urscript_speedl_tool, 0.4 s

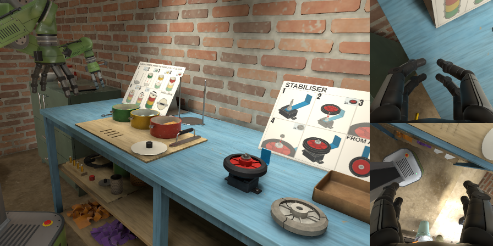R -440 176 884, 2 100 4, 93 -1 -36, 126, tips 18 -74 147, 18 74 147, -18 74 147, -18 -74 147. L -522 280 1629, 27 96 8, 32 -1 -95, 20, tips 18 18 147, 18 -18 147, -18 -18 147, -18 17 147. Base. Camera 396, 1 29 96, 100 -4 0

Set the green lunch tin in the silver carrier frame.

speedl(in_tool([0.000, 0.000, 0.000, 0.00, 0.00, 0.00]), a=5) # right
rq_move(0) # right
set_thumb([0.000, 0.000, 0.000]) # right
set_index([0.000, 0.000, 0.000]) # right
set_middle([0.000, 0.000, 0.000]) # right
set_ring([0.000, 0.000, 0.000]) # right
speedl(in_tool([0.021, 0.144, 0.008, -0.16, 0.18, 0.66]), a=5) # left
rq_move(218) # left
set_thumb([0.000, 0.005, 0.002]) # left
set_index([0.000, -0.007, 0.004]) # left
set_middle([0.000, -0.008, 0.003]) # left
set_ring([0.000, 0.007, 0.004]) # left
set_base([0.000, 0.000, 0.000])
